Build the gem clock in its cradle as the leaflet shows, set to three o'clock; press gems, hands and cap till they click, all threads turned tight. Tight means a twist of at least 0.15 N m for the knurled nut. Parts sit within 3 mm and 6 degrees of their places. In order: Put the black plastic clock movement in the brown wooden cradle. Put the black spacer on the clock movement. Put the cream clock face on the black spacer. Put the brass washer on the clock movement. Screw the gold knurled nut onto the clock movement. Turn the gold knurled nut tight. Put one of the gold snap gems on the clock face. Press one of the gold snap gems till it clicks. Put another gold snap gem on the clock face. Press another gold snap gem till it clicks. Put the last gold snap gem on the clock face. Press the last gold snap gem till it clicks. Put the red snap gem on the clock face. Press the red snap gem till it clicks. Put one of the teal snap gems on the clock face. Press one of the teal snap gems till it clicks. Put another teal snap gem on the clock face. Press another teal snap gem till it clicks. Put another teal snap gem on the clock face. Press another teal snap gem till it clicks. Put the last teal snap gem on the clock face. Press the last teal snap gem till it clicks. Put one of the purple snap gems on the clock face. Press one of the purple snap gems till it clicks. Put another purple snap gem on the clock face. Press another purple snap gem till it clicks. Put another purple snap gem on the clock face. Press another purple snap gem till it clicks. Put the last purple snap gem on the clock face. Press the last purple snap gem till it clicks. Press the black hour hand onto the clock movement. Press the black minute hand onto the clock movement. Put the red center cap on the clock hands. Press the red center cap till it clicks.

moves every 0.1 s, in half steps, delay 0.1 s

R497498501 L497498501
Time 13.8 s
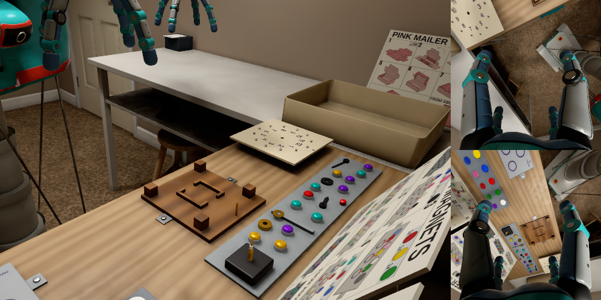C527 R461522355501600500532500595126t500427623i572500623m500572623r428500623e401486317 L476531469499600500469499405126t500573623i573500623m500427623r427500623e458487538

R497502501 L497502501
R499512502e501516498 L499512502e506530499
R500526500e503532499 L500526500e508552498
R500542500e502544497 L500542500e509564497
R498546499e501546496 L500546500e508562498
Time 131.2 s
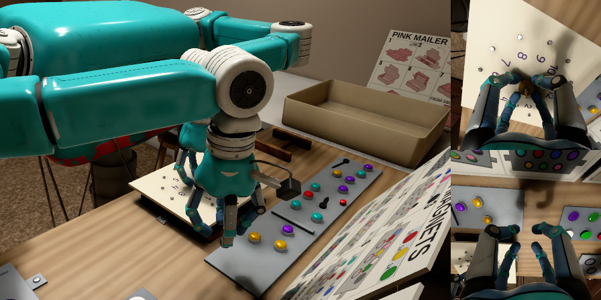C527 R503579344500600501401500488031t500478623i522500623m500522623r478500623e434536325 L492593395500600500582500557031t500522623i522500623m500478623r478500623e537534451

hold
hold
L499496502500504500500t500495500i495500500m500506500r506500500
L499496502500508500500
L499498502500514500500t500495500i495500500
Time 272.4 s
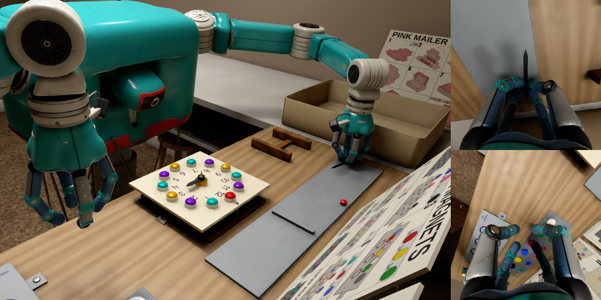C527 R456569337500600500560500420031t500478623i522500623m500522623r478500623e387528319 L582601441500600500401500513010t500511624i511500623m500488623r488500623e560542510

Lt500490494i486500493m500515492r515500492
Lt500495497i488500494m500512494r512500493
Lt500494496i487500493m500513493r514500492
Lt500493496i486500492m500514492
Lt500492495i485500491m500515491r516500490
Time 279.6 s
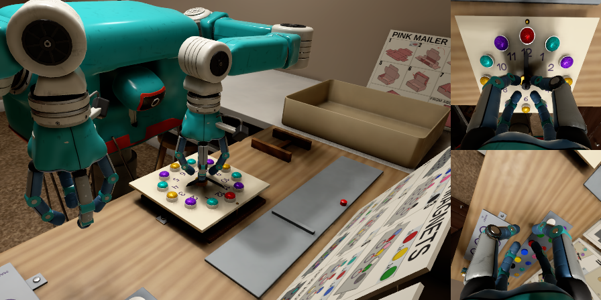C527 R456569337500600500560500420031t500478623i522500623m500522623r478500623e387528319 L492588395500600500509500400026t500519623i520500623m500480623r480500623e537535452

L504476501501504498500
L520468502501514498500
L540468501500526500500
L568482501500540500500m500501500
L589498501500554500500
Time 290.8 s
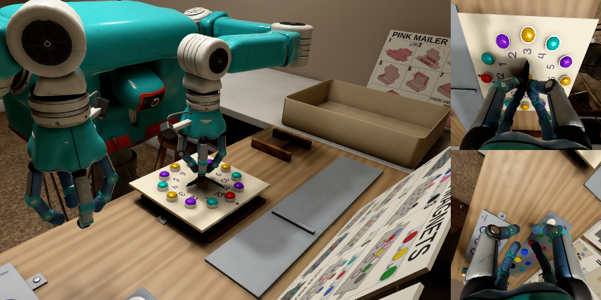C527 R456569337500600500560500420031t500478623i522500623m500522623r478500623e387528319 L492587395500600500401500488009t500511623i511500622m500488623r489500623e537535451

L499496502500500500500
hold
hold
hold
hold
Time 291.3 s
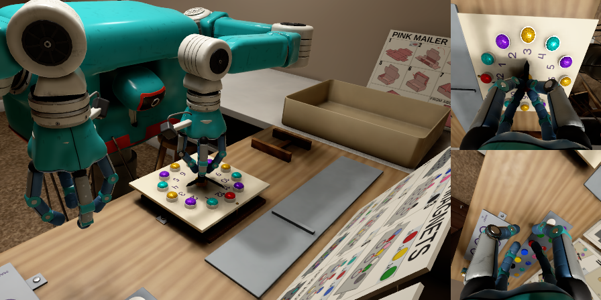C527 R456569337500600500560500420031t500478623i522500623m500522623r478500623e387528319 L492587395500600500401500488009t500511622i511500622m500488623r489500623e537535452

hold
Lt500498499i497500499m500504499r503500499
L499496502t500499500i499500500m500501500r501500500
Lt500501500i501500500m500499500r499500500
Lt500503500i502500500m500498500r497500500
Lt500504499i504500499m500496499r496500499
L500496500t500504500r496500500
L500486500t500503500i503500500m500497500
L499476502t500502501i503500501r498500501
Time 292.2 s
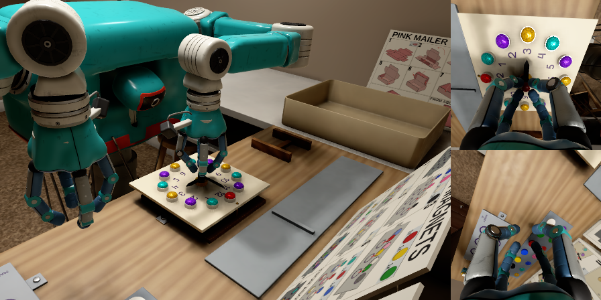C527 R456569337500600500560500420031t500478623i522500623m500522623r478500623e387528319 L492586395500600500401500488017t500515622i515500622m500485622r485500622e537534452

L499480502m500498501
Lt500501500r499500500
Lt500501500r499500500
hold
Lt500496500i496500500m500504500r504500500
Li495500500m500505500
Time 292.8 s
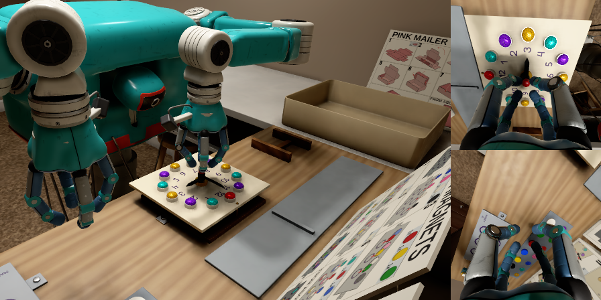C527 R456569337500600500560500420031t500478623i522500623m500522623r478500623e387528319 L492583395500600500401500488022t500517623i517500623m500483623r483500623e537533452

L499500502t500495500m500506500r505500500
Lt500495500i495500500m500506500r505500500
L499500502t500495500i495500500m500506500r505500500
L500500500t500495500i495500500m500506499r505500500
L500502500t500495500i495500500m500506499r505500500
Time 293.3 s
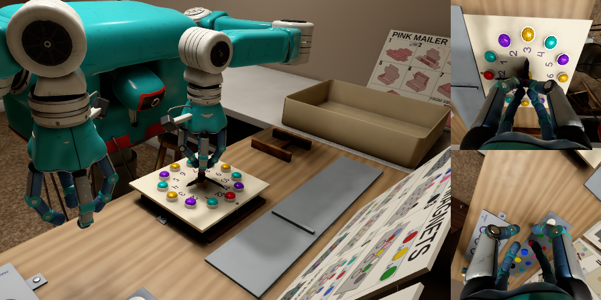C527 R456569337500600500560500420031t500478623i522500623m500522623r478500623e387528319 L492584395500600500401500488006t500510623i511500623m500490624r489500623e537533452

L497506501t500495500i494500500m500506500r505500500
L497510501t500495500i494500500r506500500
L499514502t500495497i492500495m500508495r508500495
L499520502t500494495i490500493m500510493r510500493
hold
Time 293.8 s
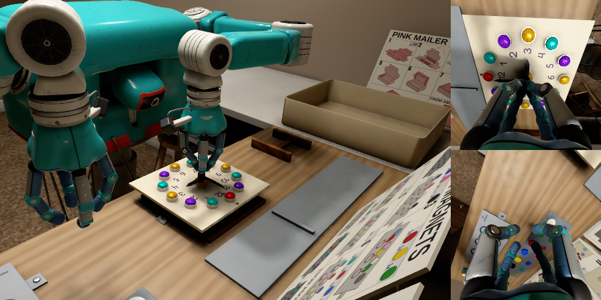C527 R456569337500600500560500420031t500478623i522500623m500522623r478500623e387528319 L492585395500600499401500488000t500506624i508500624m500493624r492500624e537534452

Lt500494497r510500495
L499516502
hold
L501512503t500496498i493500496m500507496r507500496
L502498504t500499499i498500499m500503499r502500499
L506482509t500501500i501500500m500499500r499500500
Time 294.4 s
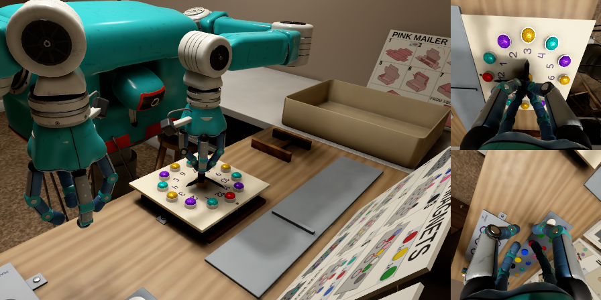C527 R456570337500600500560500420031t500478623i522500623m500522623r478500623e387528319 L492585395500600499401500488001t500507623i508500623m500493623r492500623e538534452

L517472521500498500500t500502500i502500500m500498500r498500500
L530468538t500508500i508500500m500491500r492500500
L545474555500496500500t500513500i515500500m500483500r484500500
L555484568t500522500i523500500m500476500r477500500
L562488575501496498500t500523500i522500500m500477500r478500500
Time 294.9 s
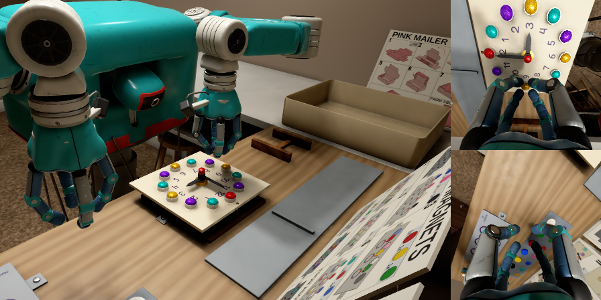C527 R456569337500600500560500420031t500478623i522500623m500522623r478500623e387528319 L500579404500600499401500486020t500517623i517500623m500483623r482500623e544531459

L564488576501496498500
L562488575502496501500
L562488575502496501500
L561488577503496499500
L560490575501496498500i501500500
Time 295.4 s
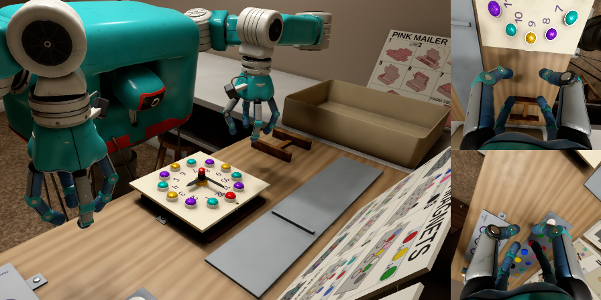C527 R456569337500600500560500420031t500478623i522500623m500522623r478500623e387528319 L520577427500600500402500482060t500537623i536500623m500463623r464500623e557531488

L557490569
L552490562502496501500
L539492546
L524494529
L510498514
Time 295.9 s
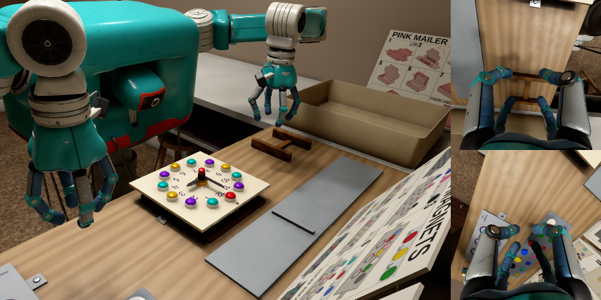C527 R456569337500600500560500420031t500478623i522500623m500522623r478500623e387528319 L532575441500600500402500479060t500537623i536500623m500463623r464500623e559530506

hold
hold
hold
hold
hold
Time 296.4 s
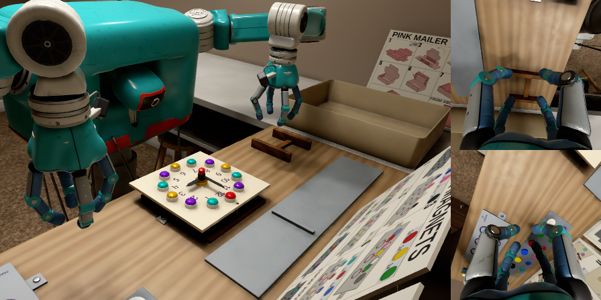C527 R456569337500600500560500420031t500478623i522500623m500522623r478500623e387528319 L533575442500600501402500480060t500537623i537500623m500463623r464500623e559530508

hold
hold
hold
hold
hold
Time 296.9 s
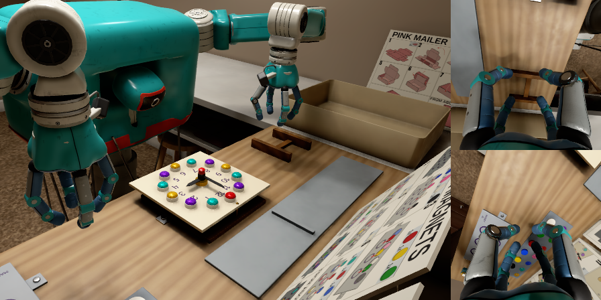C527 R456569337500600500560500420031t500478623i522500623m500522623r478500623e387528319 L533575442500600501402500479060t500537623i537500623m500463623r464500623e559530508

done
